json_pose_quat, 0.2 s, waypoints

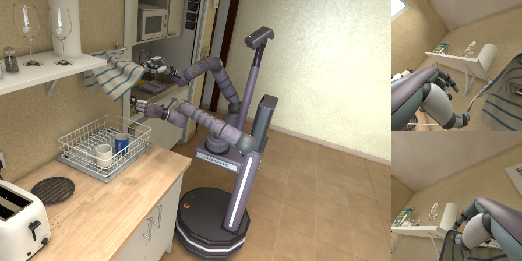R 440 445 524, 45 88 -13, 28 0 96, 0, tips 10 35 139, 15 46 142, 7 37 66, -9 36 58, -23 35 52. L 440 534 369, 100 -1 -1, -1 -88 -48, 32, tips 15 -8 140, 15 -76 141, 7 -35 80, -9 -32 71, -22 -32 63. Camera -257 1586 933, 28 -83 -48, -91 -39 15
{"right": {"position": [0.440, 0.445, 0.524], "rotation": [0.071, 0.268, 0.703, 0.655], "gripper": 0.000, "thumb": [0.010, 0.035, 0.139], "index": [0.015, 0.046, 0.142], "middle": [0.007, 0.037, 0.066], "ring": [-0.009, 0.036, 0.058], "little": [-0.023, 0.035, 0.052]}, "left": {"position": [0.440, 0.534, 0.369], "rotation": [0.172, -0.688, 0.179, -0.682], "gripper": 0.032, "thumb": [0.015, -0.008, 0.140], "index": [0.015, -0.076, 0.141], "middle": [0.007, -0.035, 0.080], "ring": [-0.009, -0.032, 0.071], "little": [-0.022, -0.032, 0.063]}}

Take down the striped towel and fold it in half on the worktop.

{"right": {"thumb": [0.016, 0.052, 0.134], "index": [0.019, 0.028, 0.132]}, "left": {"position": [0.470, 0.541, 0.364], "rotation": [0.180, -0.664, 0.161, -0.708], "gripper": 0.026, "thumb": [0.015, -0.012, 0.140], "index": [0.015, -0.072, 0.141], "ring": [-0.009, -0.032, 0.070]}}
